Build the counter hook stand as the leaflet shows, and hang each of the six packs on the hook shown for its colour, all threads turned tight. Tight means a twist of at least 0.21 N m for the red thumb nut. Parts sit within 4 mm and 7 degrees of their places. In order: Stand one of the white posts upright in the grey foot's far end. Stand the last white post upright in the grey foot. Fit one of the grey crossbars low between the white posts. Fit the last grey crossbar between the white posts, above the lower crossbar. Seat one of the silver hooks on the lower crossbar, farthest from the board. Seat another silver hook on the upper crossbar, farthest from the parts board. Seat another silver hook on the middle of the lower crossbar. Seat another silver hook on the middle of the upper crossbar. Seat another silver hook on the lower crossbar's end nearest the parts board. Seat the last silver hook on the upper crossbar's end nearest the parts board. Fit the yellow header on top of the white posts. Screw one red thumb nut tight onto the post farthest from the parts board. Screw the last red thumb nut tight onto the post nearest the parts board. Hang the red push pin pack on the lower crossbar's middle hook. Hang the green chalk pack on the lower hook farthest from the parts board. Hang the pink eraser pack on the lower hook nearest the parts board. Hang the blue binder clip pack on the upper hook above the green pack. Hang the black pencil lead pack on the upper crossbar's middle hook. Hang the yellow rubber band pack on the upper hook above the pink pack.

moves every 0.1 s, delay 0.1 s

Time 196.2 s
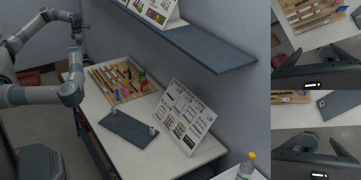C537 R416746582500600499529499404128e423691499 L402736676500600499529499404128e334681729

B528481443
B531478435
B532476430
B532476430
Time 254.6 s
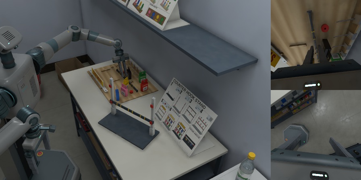C537 R393747448500600500488500401128e334704392 L477800701520592467587499550020e382712717

hold
hold
L499500499500500500480
hold
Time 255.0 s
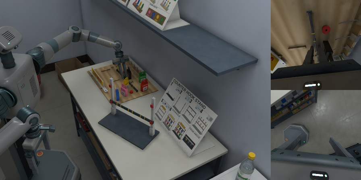C537 R393747448500600500488500401128e334704392 L477803701520592467587499550015e383713716

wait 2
L499498500
L499490500
L499479500
L499462499
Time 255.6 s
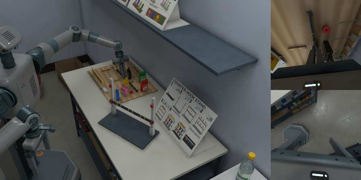C537 R393747449500600500488500401128e334704392 L477802701519593467587500550005e383712717

L498447497
L497438494500498500500
L497432489500497500500
L496432483500496500500
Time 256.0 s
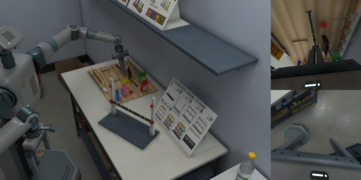C537 R393747449500600500488500401128e334704392 L476786700520593468586499551005e378709718

L495433478499496500500
L494435471499496500500
L493438467499496500500e498485499
L493441461500496500500e502486499
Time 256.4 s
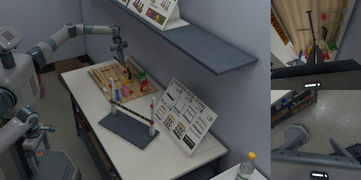C537 R393747449500600500488500401128e334704392 L475766694521593469584499555005e376707719

L492444457500496500500e506485497
L492447452500496500500
L492451449499496501500
L492454446499496501500
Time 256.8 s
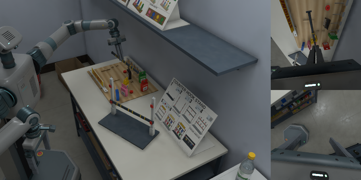C537 R393747448500600500488500401128e335704392 L473748681523593471581499559005e376702719

L493457443499496500500
L492461441499496500500
L492463439499496500500
L493467438499496500500e525477485
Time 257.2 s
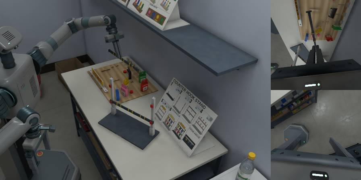C537 R393747448500600500488500401128e335704392 L471734662524593472578499563005e382697716

L493470437499496500500e527474482
L494473435499496500500
L494476434499496500500
L495479433499496500500
